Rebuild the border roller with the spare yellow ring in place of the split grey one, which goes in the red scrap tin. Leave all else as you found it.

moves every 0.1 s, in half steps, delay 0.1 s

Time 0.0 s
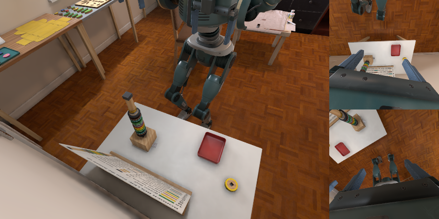C552 R462554418500600500424500565110e432533478 L530570379501600500576499435110e605519382

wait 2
L503498495500496502500
L508494489499488504500
L514492482501482506500e523504509
L519488475502474509500e532506513
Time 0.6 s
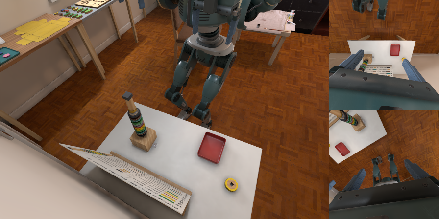C552 R462554418500600500424500565110e432533478 L531570377499600500580501439110e606519382

L525486468502468511500e538512512
L532486464504462513500e546518513
L536486462505458517500e552524515
L540488461508452520500e556530515
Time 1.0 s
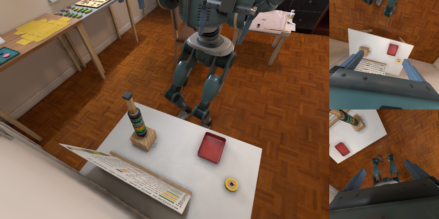C552 R462554418500600500424500565110e432533478 L537567370489599501592510461110e614522385

L543490458512448521500e558538516
L543494458516448522500e554546513
L541498459518448524500e553552513
L539504461522446525500e551560510
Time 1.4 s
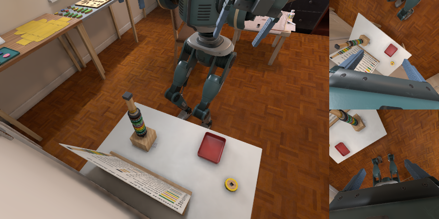C552 R462554418500600500424500565110e432533478 L546565362472596503596528500110e627530388

L532510464525448526500e544566505
L523518468529454526500e535570499
L512522472534458525500
L501524476536462524500
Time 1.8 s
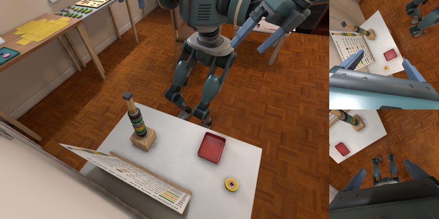C552 R462554418500600500424500565110e432533478 L552567354452587508581542541110e636544389

L487526481537466520500e502570480
L474526487537470518500e495566476
L465524491538476514500e484564470
L456520495536482511500e474556466
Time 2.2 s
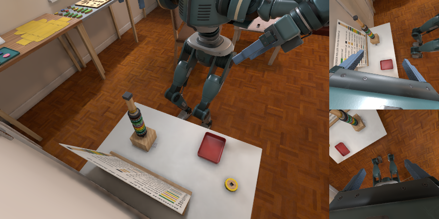C552 R462554418500600500424500565110e432533478 L548573350436575517562537570110e637560385

Re500500500 L449518500535486509500e470548465
L444514503531488506500e466540465
L442506507528492504500e462530464
L443506511525494499500e462522468
